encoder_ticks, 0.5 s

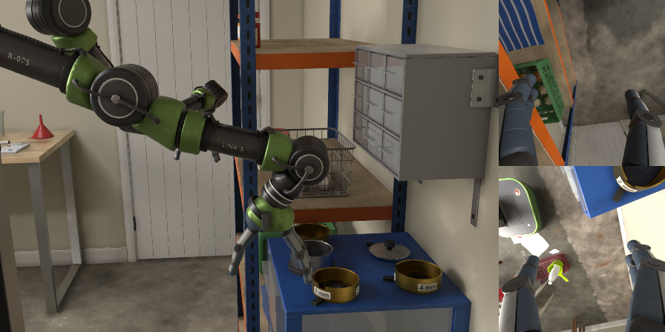R joints -9 61 15 6 -115 10, 672 -115 108, 0 0 -100, 100 0 0, 126, tips 0 -75 146, 12 74 147, -12 74 147. L joints 64 32 69 -39 -114 -77, 260 739 106, 0 0 -100, -100 0 0, 126, tips 0 75 145, 12 -74 147, -12 -74 147. Torso joints 742. Base. Camera 840 -1060 578, -20 94 -26, 98 21 -2
1946,2737,2223,2121,736,2158,126,0,-75,146,12,74,147,-12,74,147,2781,2408,2833,1599,746,1173,126,0,75,145,12,-74,147,-12,-74,147,742,0,0,2048

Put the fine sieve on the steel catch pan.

1955,2727,2248,2173,745,2181,116,0,-69,148,12,69,148,-12,69,148,2781,2408,2834,1598,745,1173,126,0,75,145,12,-74,147,-12,-74,147,742,0,0,2048
